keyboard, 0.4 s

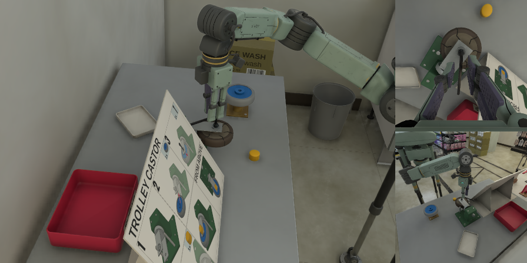R 59 671 915, 1 100 0, 51 -1 -86, 23. Base. Camera 1653, 2 63 78, 100 -3 0

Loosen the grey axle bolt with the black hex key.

> d1 r1 s1 e40 z36
